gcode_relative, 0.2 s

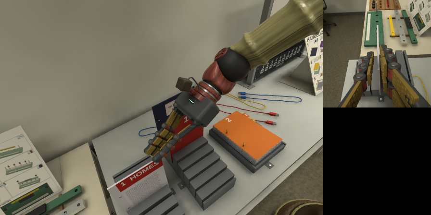R 533 603 280, 6 85 -52, 100 -7 0, 12. Base. Camera 304 688 630, 67 -36 -65, -58 -80 -15

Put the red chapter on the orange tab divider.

G91 G1 X0.4 Y10.1 Z-17.5 A0.0 B-0.2 C-0.1 S12.0
